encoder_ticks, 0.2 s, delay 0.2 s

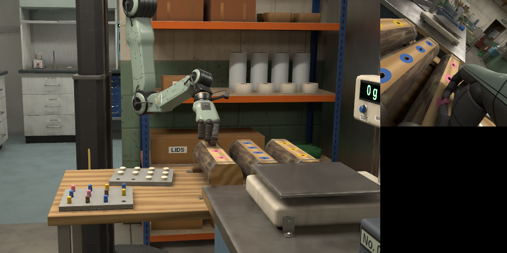R joints 45 0 117 -23 -84 33, 366 -384 910, 1 -4 -100, 12 -99 4, 2, tips 22 39 128, 25 68 130, 8 53 78, -13 50 69. Torso joints 705. Base. Camera 294 -2102 1302, 0 98 -18, 100 0 1
2565,2046,3381,1786,1087,2427,2,22,39,128,25,68,130,8,53,78,-13,50,69,705,0,0,2048

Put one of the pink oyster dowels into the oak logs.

2573,2058,3413,1791,1049,2403,19,22,30,128,23,81,130,7,52,87,-13,49,78,705,0,0,2048
